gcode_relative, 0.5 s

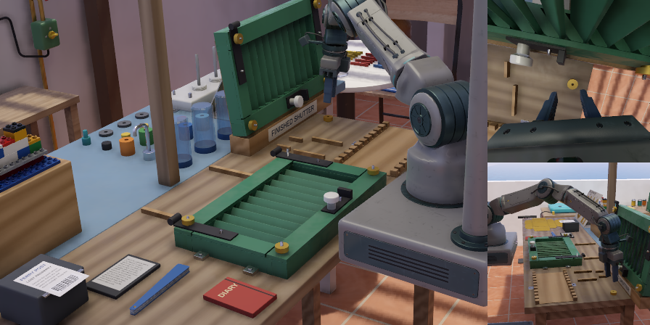R 610 -434 861, 10 5 -99, 34 -94 -1, 42. Base. Camera -571 1359 1608, 59 -70 -40, -78 -62 -6

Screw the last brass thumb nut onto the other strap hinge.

G91 G1 X1.5 Y-5.0 Z-21.4 A-0.1 B-0.3 C0.5 S41.5
M100 (base) -0.1 0.0 0.0
